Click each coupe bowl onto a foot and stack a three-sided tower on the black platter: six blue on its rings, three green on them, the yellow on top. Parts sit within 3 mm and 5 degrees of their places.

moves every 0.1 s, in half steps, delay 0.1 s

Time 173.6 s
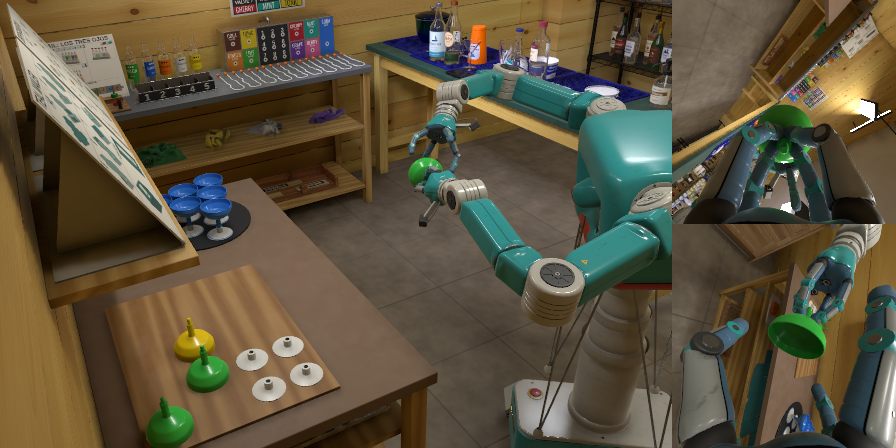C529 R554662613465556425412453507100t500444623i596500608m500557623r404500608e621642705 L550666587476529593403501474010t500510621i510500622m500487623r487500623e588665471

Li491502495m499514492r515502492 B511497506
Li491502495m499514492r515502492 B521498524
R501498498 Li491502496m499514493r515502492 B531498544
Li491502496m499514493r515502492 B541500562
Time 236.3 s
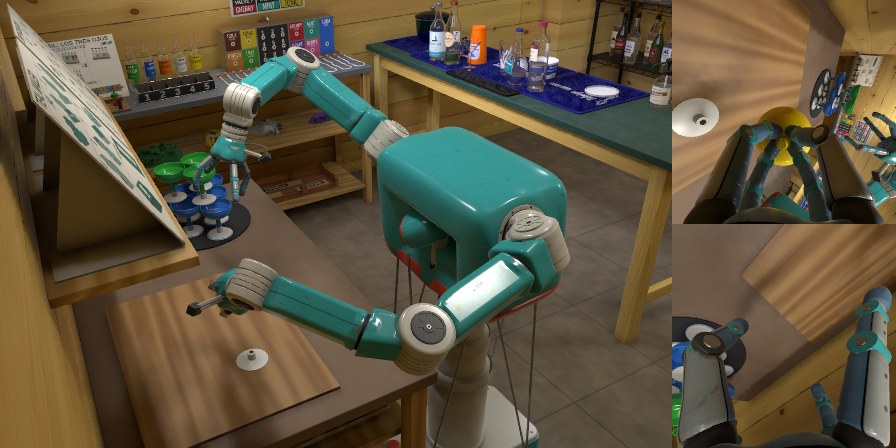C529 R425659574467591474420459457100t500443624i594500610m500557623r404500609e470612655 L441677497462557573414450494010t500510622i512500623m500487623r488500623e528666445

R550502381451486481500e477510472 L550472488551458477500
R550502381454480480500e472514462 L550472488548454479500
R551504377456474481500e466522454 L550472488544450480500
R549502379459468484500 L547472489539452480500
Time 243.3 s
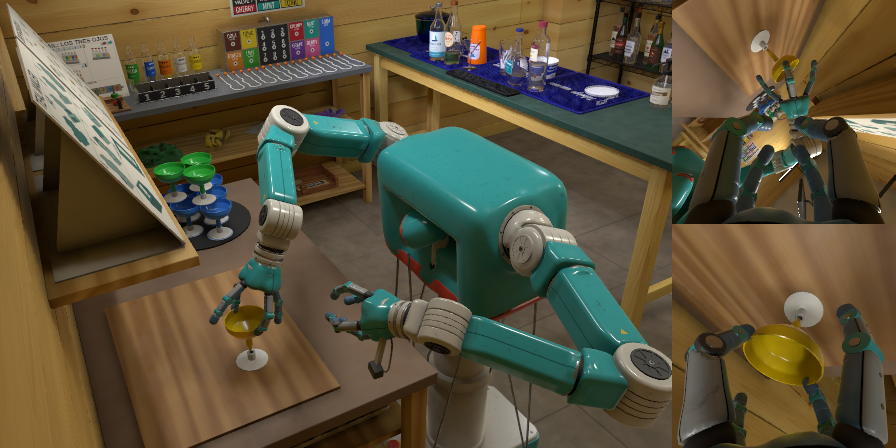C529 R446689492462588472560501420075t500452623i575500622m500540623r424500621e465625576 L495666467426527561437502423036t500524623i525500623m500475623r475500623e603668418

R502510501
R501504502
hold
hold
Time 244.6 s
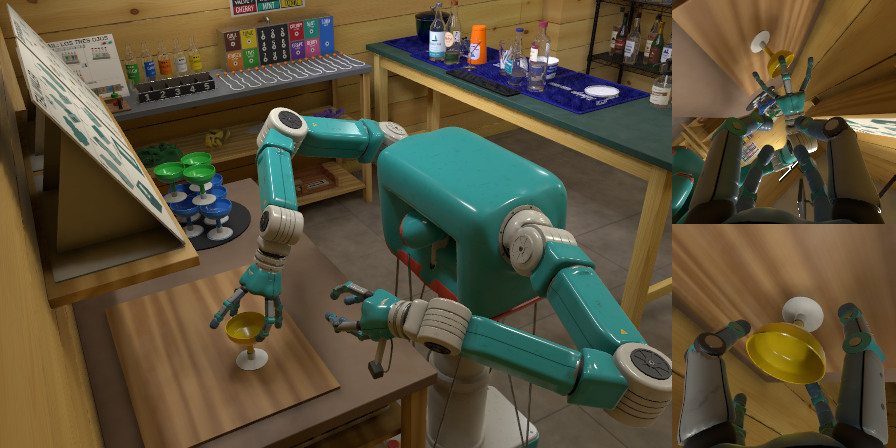C529 R445691492461588472560501420092t500444624i578500620m500548623r421500620e464627577 L495666467426527561437502423036t500524623i525500623m500475623r475500623e603668418

R482478524t500499499i513500491r487500491
R472496540t500503500i509500493r492500493e485486535
R468520545t500503500i507500495r494500495e481496536
R472534540e478512533
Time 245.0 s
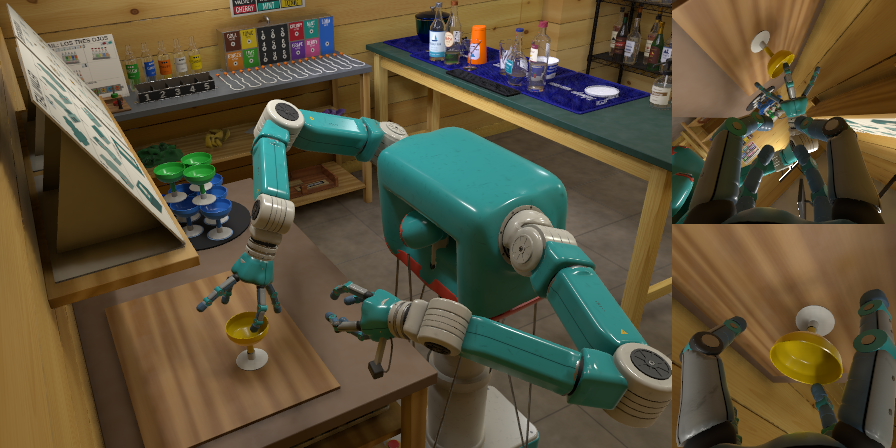C529 R440689499461588472560501420101t500442623i593500611m500556623r407500611e462624582 L495666467426527561437502423036t500524623i525500623m500475623r475500623e603668418

R481542528
R489540516
R495542509
R496542507
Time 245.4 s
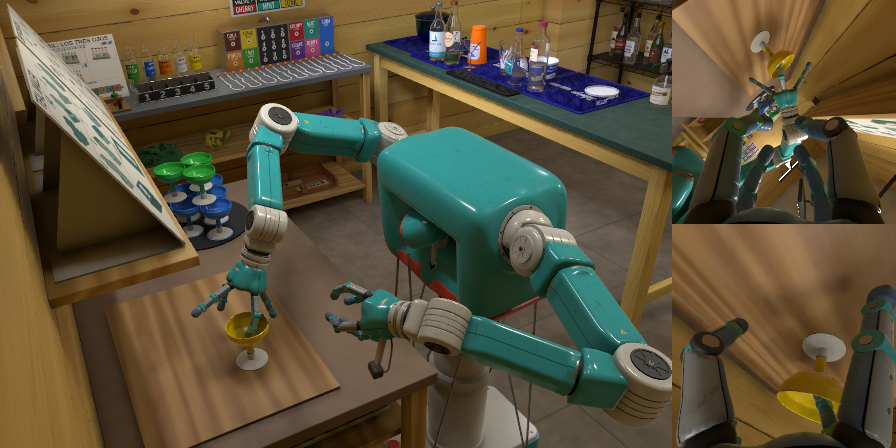C529 R436698504461588472560501420101t500443623i596500609m500557623r404500609e459627587 L495666467426527561437502423036t500524623i525500623m500475623r475500623e603668418

R499538510
R500534506
Rm500495503
Rm500494503
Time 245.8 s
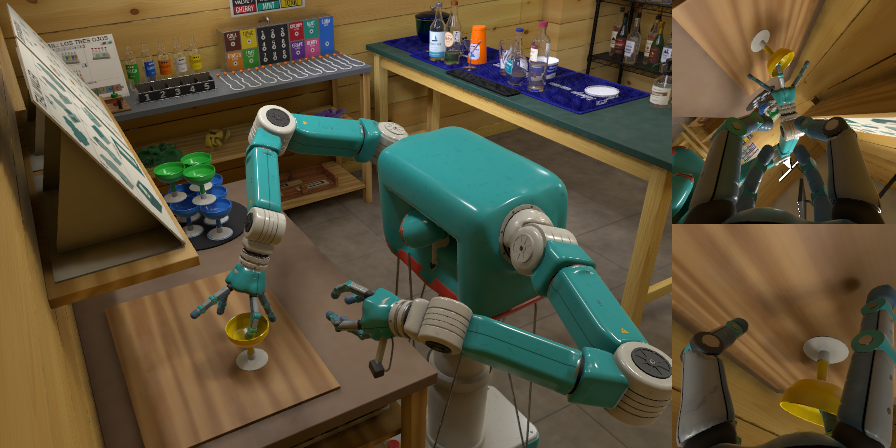C529 R436700504462587468560496420105t500443623i596500609m500561621r404500609e457629589 L495665467426527561437502423036t500524623i525500623m500475623r475500623e604668418

R503522503m500493504
R507492496
R515458486m500492504
R523438473m500493502e528466469
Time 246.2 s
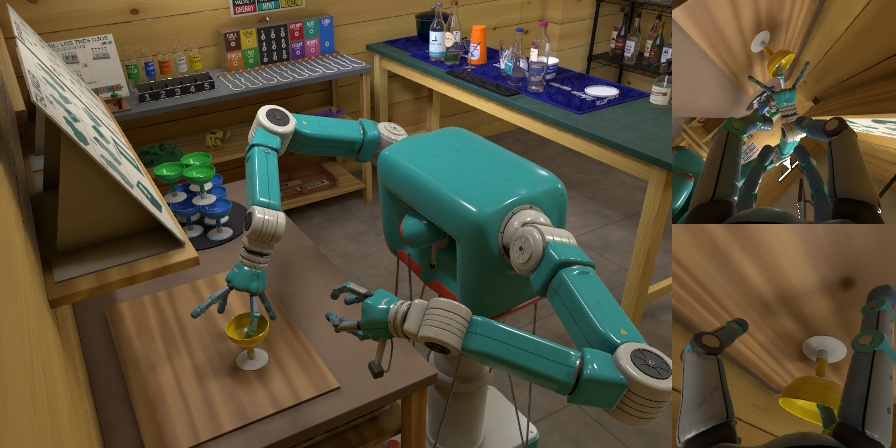C529 R436698504463588470560498420101t500443623i596500609m500557624r404500609e457629589 L495666467426527561437502423036t500524623i525500623m500475623r475500623e603669418

R531438465m500500499
R535464458503500503500
R534488456m500503499
R526510470m500502499
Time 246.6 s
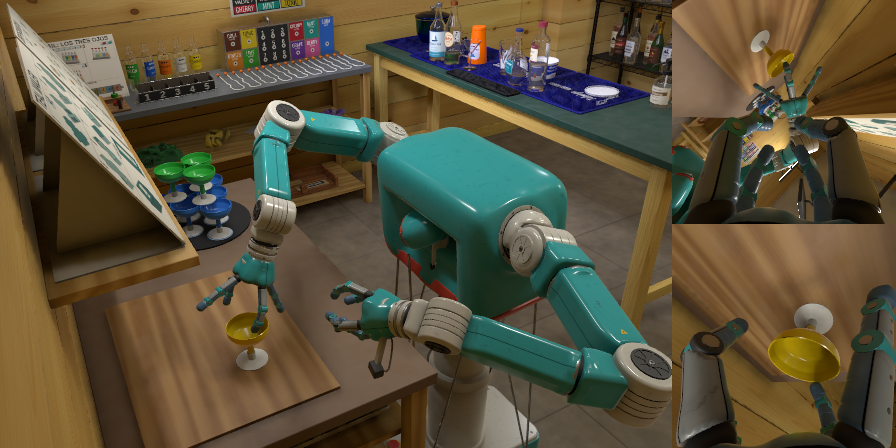C529 R444688494461588472560501420099t500443623i596500609m500555624r404500609e464625579 L495665467426527561437502423036t500524623i525500623m500475623r475500623e603668418

R514522488t500504500m500497500
R503520497500502500500t500513500m500489500
R502512499500504500500m500489500
Rm500489500
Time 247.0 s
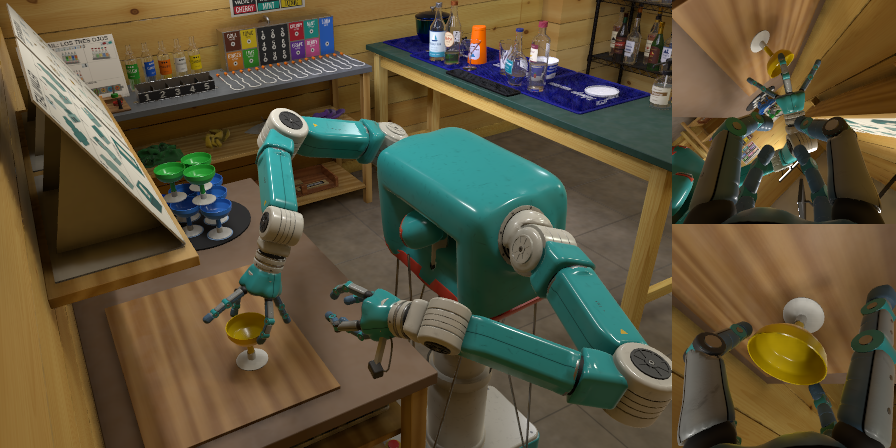C529 R445693492461588473559502419081t500453623i596500609m500548623r404500609e465627576 L495666467426527561437502423036t500524623i525500623m500475623r475500623e603668418

R501498502t500504500m500488500
Rt500495500m500496500
Rt500501500i498500502m500492499r504500503
R500490500t500506499i495500504m500489498r505500504
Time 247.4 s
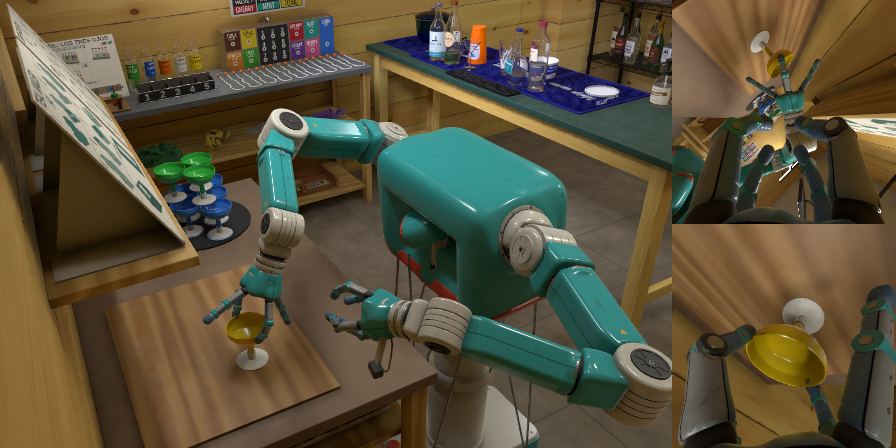C529 R445693492461588473559502419080t500451623i596500609m500544624r405500609e465627576 L495665467426527561437502423036t500524623i525500623m500475623r475500623e603668418

R499478502i494500505m500491499r505500504
R497462510498502499500t500513499i495500504m500487498r505500504
R495450524500504500500i495500504m500486498r505500504e499468525
R486444548500506500500i495500504m500485498r506500504e493458544
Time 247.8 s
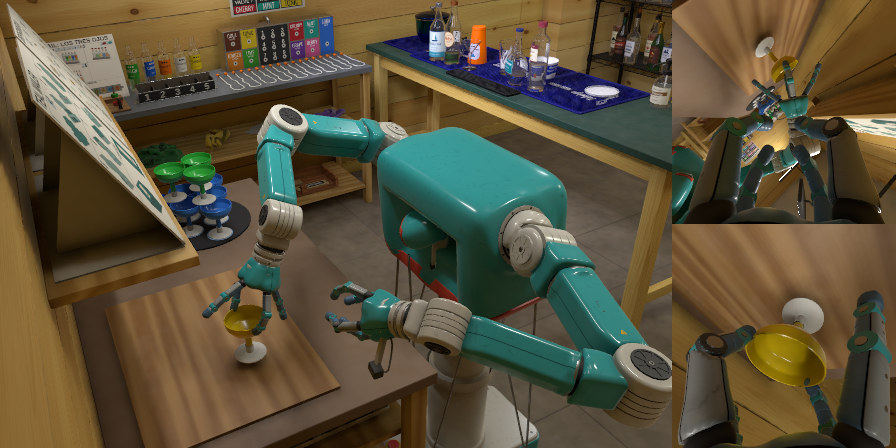C529 R445687494461588473558501418076t500453623i590500614m500543623r410500613e465625577 L495666467426527561437502423036t500524623i525500623m500475623r475500623e603668418

R475444572500510500500i494500504r506500504e486454567
R465450598500514500500i497500502r506500504
R460454613500518500500r506500503
R458456619500518500500i498500501r506500503
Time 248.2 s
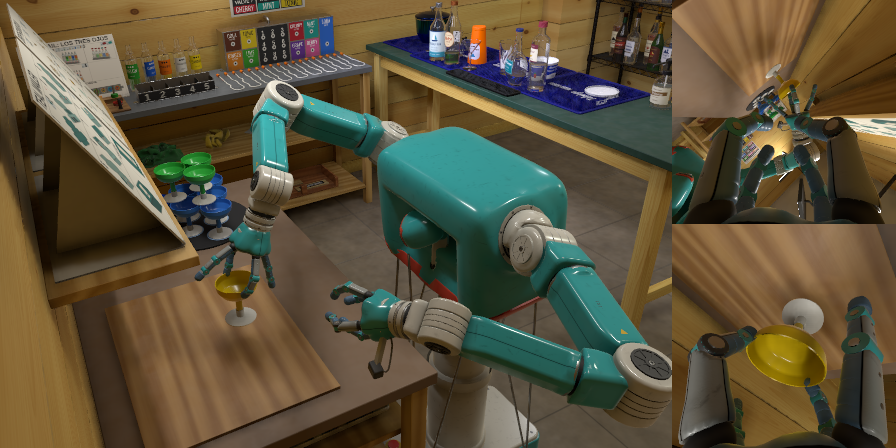C529 R439676512458588476550501414075t500454623i585500618m500543623r417500618e462616592 L495666467426527561437502423036t500524623i525500623m500475623r475500623e603668418

R458454619502518501500e495472607
R458454619502518501500i497500501r505500502e503476603
R458454621500518500500i497500502e507484604
R458456621500518500500i496500502e511492603
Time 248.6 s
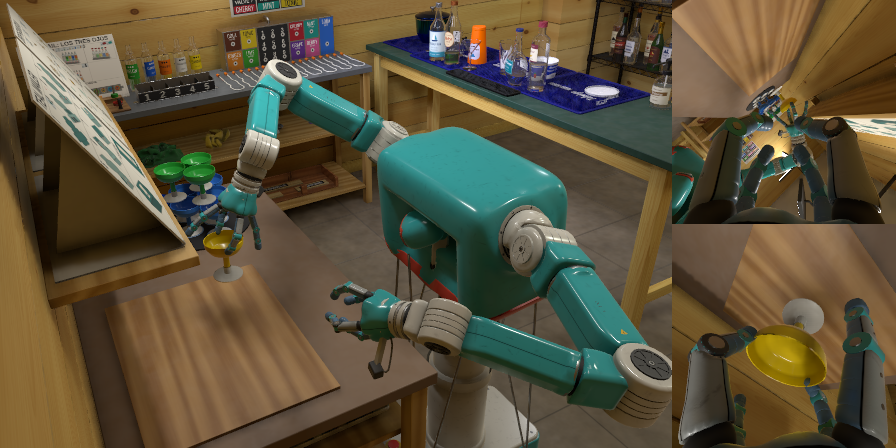C529 R429667539455588482538501408075t500454623i582500619m500543623r423500621e460610616 L495665467426527561437502423036t500524623i525500623m500475623r475500623e603668418

R458456619502518501500e517498597
R459456617502518501500e521502592
R456454619500518500500e524506588
R456454620500518500500i498500501e527510583
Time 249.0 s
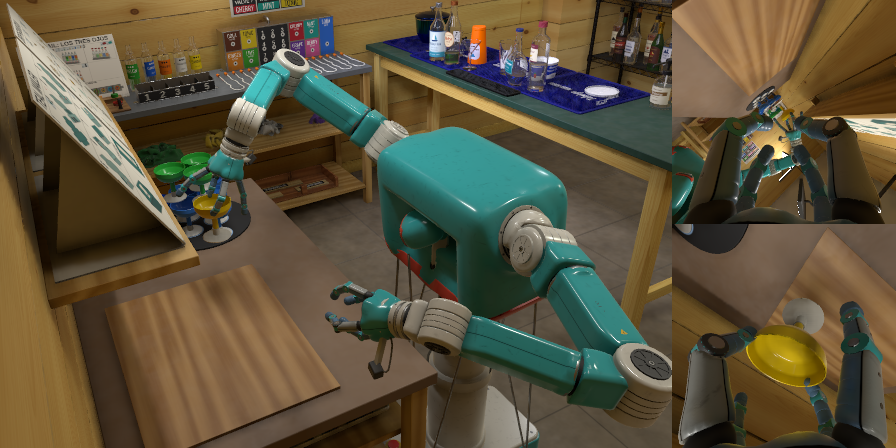C529 R420658566454588488525500403075t500454623i578500621m500543623r425500621e464609638 L495665467426527561437502423036t500524623i525500623m500475623r475500623e603668418

R458456621502518501500e528514573 L502498501
R458454619502520501500e528516567
R456454619500520500500e527516558
R456458619500518500500e525516549
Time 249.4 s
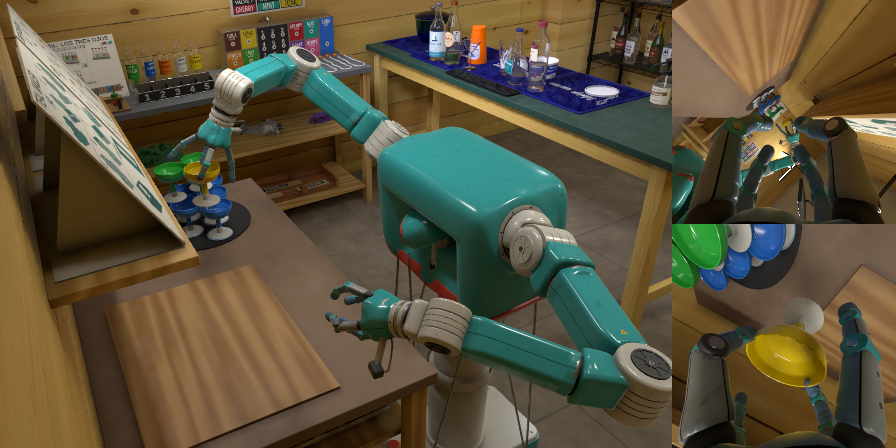C529 R411649593453588495511500401075t500454623i577500622m500543623r425500621e471612655 L495665467426527561437502423036t500524623i525500623m500475623r475500623e604668418

R458462621502518501500e522518544
R457472623502518501500e520520539
R456480620500518500500e518518532
R460492613500516500500
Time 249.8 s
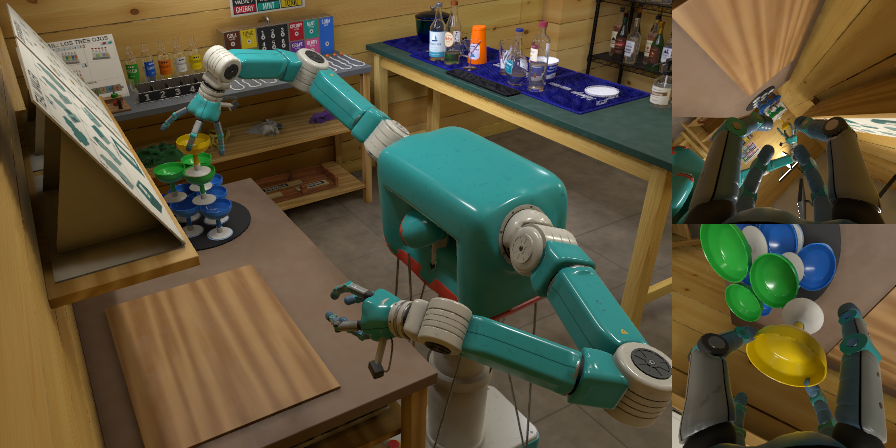C529 R402642620453588501498500400075t500454623i577500622m500543623r425500621e476616666 L495665467426527561437502423036t500524623i525500623m500475623r475500623e604668418

R463498602500516500500
R473502577502512501500
R483504549501508502500
R493504523
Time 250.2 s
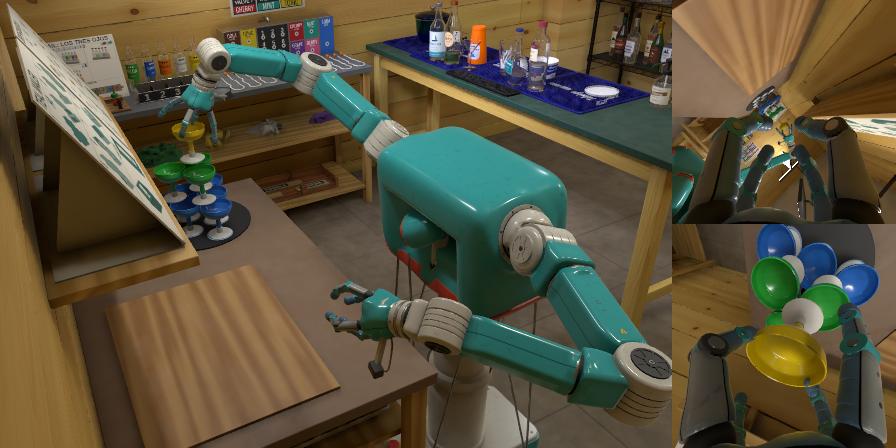C529 R395643640454588506488500401075t500454623i577500622m500543623r425500621e478620670 L495665467426527561437502423036t500524623i525500623m500475623r475500623e604668418

hold
R502498501
hold
hold
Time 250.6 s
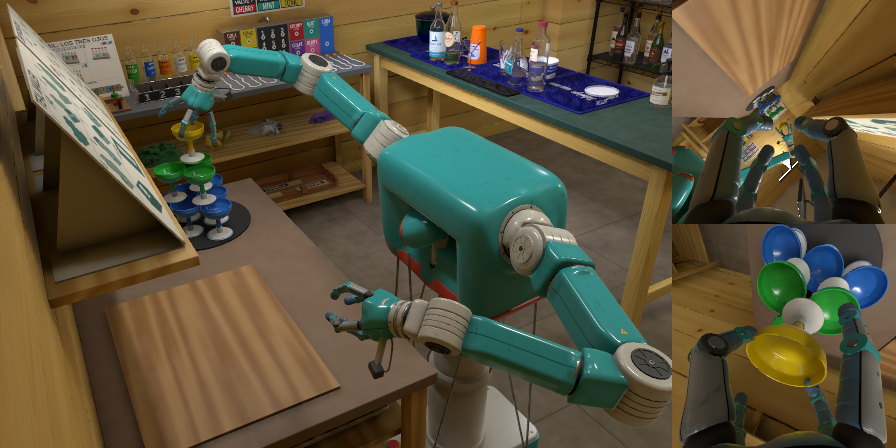C529 R394644642453588507487500401075t500454623i577500622m500543623r425500621e478620671 L495665467426527561437502423036t500524623i525500623m500475623r475500623e604668418

hold
R494504500501500498500
R487512502
R482518503499500498500
R480520503499500496500
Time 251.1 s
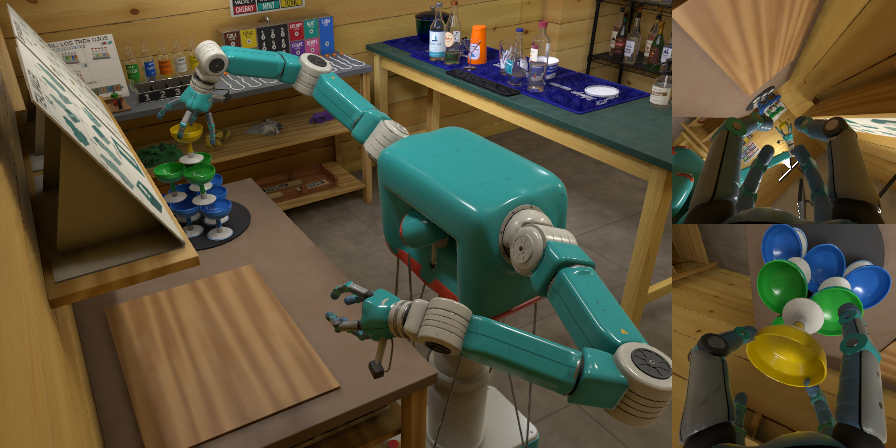C529 R393645642454588507487501401075t500454623i577500622m500543623r425500621e477620670 L495665467426527561437502423036t500524623i525500623m500475623r475500623e604668418

R487516502
R496512501
hold
R501500502
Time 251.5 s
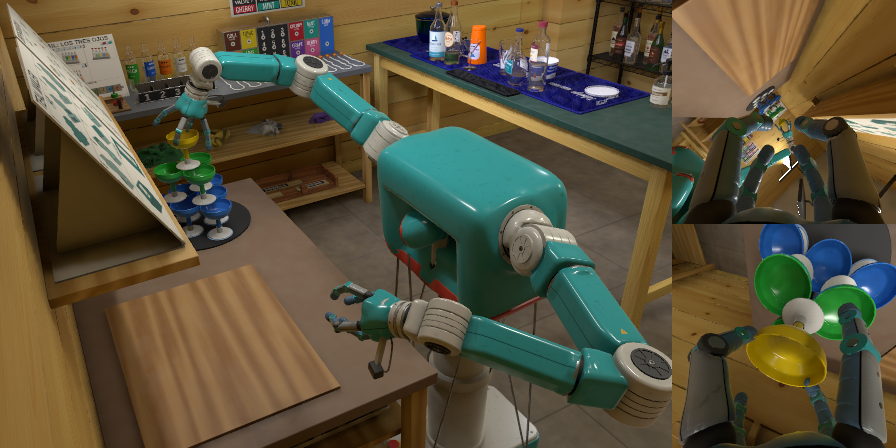C529 R390649642456589507487501401075t500454623i577500622m500543623r425500621e476621669 L495666467426527561437502423036t500524623i525500623m500475623r475500623e604668418

hold
Rt500508499m500489498
Rt500503500m500496500
Rt500499500m500501500
Rt500498500m500502500
Rt500497501m500503500
Rt500496501m500504500
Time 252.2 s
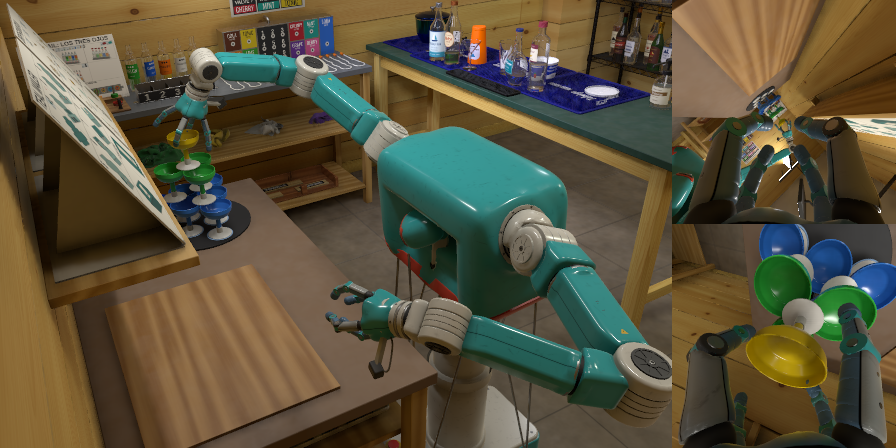C529 R390650643456589507487501401080t500452623i577500622m500545623r425500621e476621669 L495665467426527561437502423036t500524623i525500623m500475623r475500623e604668418

Rt500491500i510500495m500512500r491500495
Ri512500493m500510500r488500494
Ri510500493r485500491
Rt500500499i510500492
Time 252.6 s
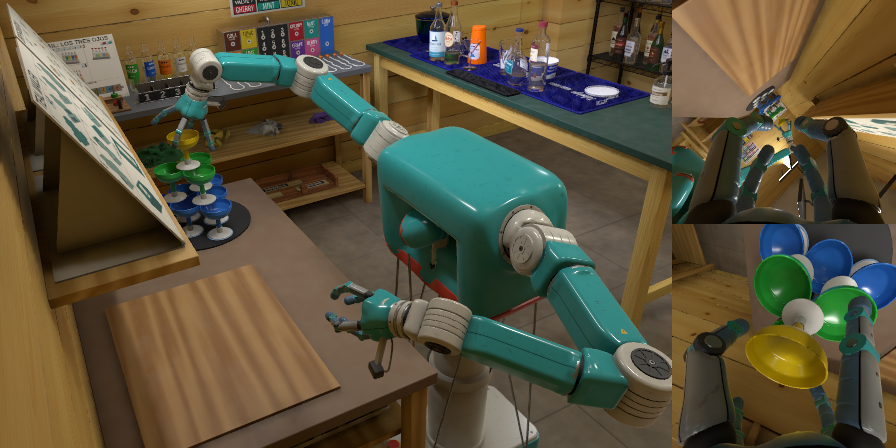C529 R390650643456589507487501401098t500443624i586500617m500555623r416500617e476621669 L495665467426527561437502423036t500524623i525500623m500475623r475500623e604668418

Ri510500492r492500494
hold
Rt500499500r496500497
Rt500499500r497500498
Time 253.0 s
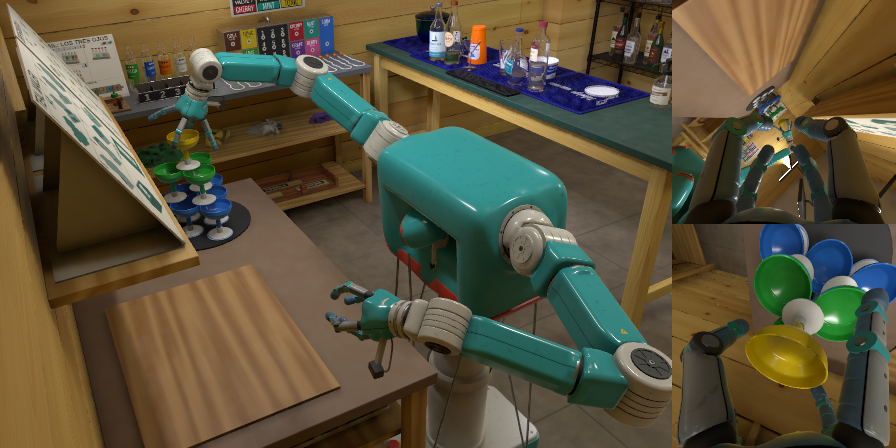C529 R390650643456589507487501401099t500444623i594500610m500556623r407500611e476621669 L495665467426527561437502423036t500524623i525500623m500475623r475500623e604668418

hold
Rr499500499
R502490501
R502482499
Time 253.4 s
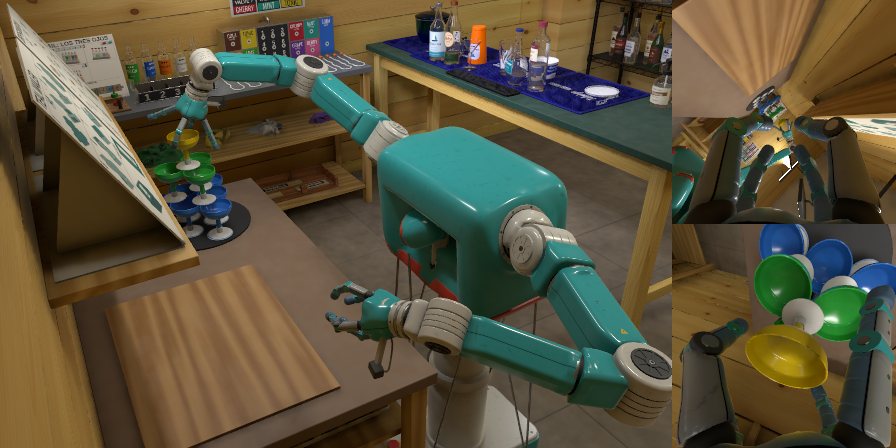C529 R390650643456589507487501401100t500443623i596500609m500556623r404500609e476621669 L495665467426527561437502423036t500524623i525500623m500475623r475500623e604668418

R511464499r498500498
R523448501
R541438508
R560438516r497500497
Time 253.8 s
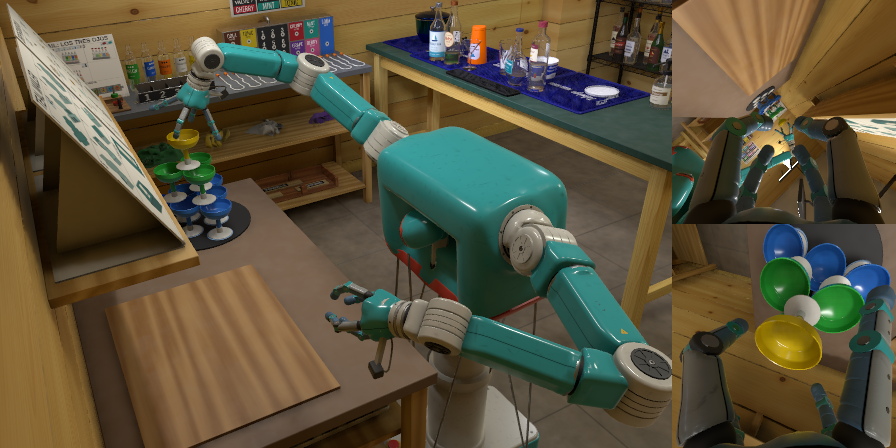C529 R393641643456589506487500401100t500443623i596500609m500556623r406500610e476620669 L495666467426527561437502423036t500524623i525500623m500475623r475500623e604668418

R573450528502500501500
R579462536
R574474539
R564480536500502500500
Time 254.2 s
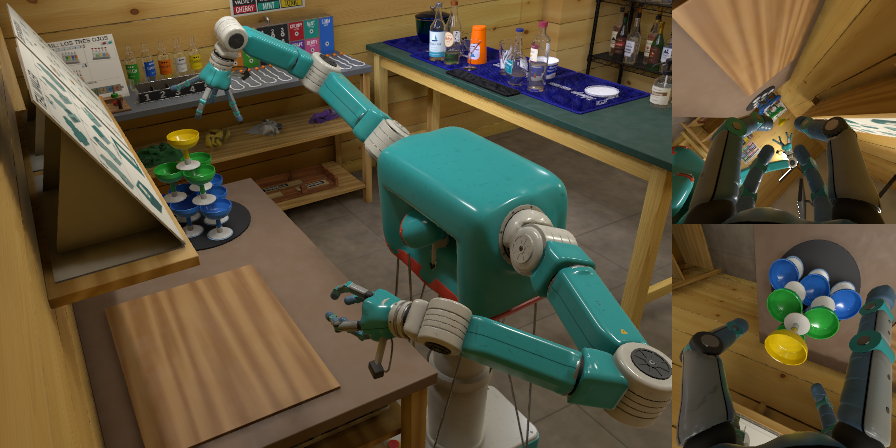C529 R409632649455589507487501401100t500443623i596500609m500556623r406500610e483622676 L495665467426527561437502423036t500524623i525500623m500475623r475500623e604668418

R546486526
R529492515
R515496506
hold
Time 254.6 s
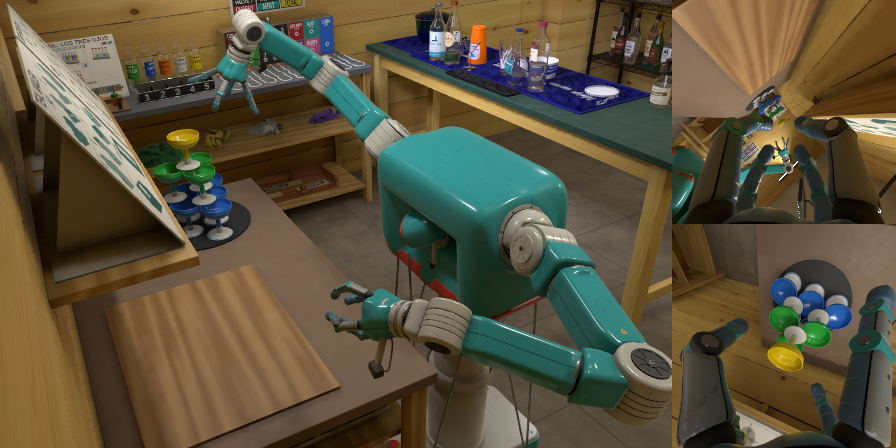C529 R418630653455589507487501401100t500443623i596500609m500556623r406500610e489626681 L495665467426527561437502423036t500524623i525500623m500475623r475500623e604668418

hold
hold
hold
hold
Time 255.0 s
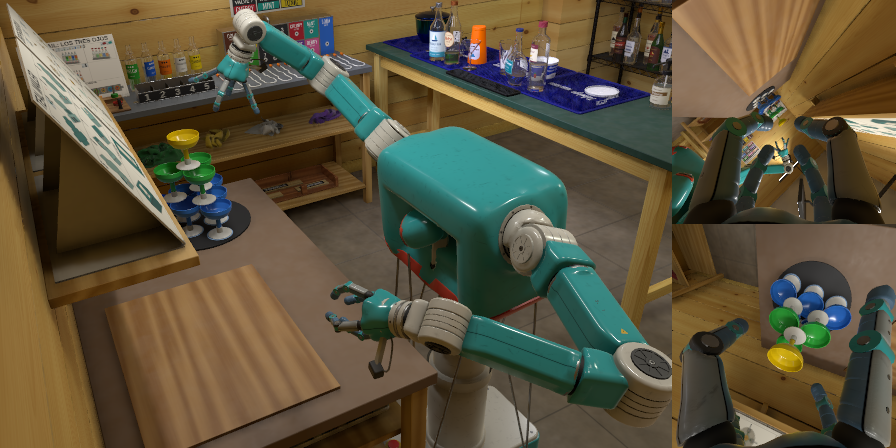C529 R418630653455589507487501401100t500443623i596500609m500556623r406500610e489626681 L495665467426527561437502423036t500524623i525500623m500475623r475500623e604668418

R500498500
hold
hold
hold
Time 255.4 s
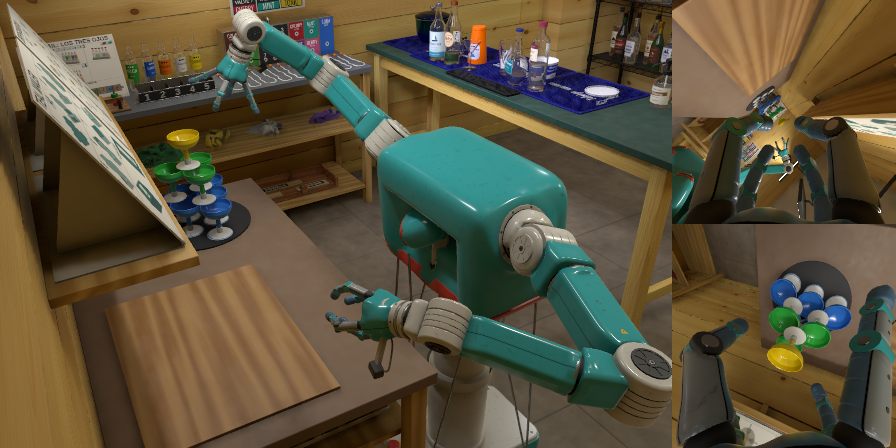C529 R418630653455589507487501401100t500443623i596500609m500556623r406500610e489626681 L495665467426527561437502423036t500524623i525500623m500475623r475500623e604668418

done
